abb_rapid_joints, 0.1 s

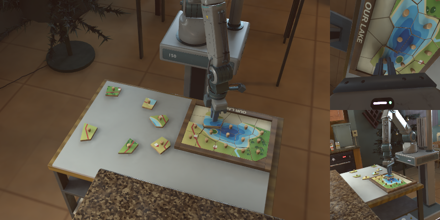R joints -16 37 12 124 -19 22 -75, 426 183 840, -1 0 -100, 87 49 -1, 11. Torso joints 543. Base. Camera 1380 305 1864, -66 -22 -72, -32 95 0
MoveAbsJ [-16.4,36.7,11.9,123.7,-19.1,21.6,-75.3], vmax, fine, tool0;
g_MoveTo 11.2;
Set_torso [543.0];
Set_base [0.0,0.0,0.0];

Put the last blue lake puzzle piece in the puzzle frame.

MoveAbsJ [-16.5,37.1,11.6,123.7,-19.3,21.2,-75.3], vmax, fine, tool0;
g_MoveTo 0.2;
Set_base [0.1,0.0,0.0];
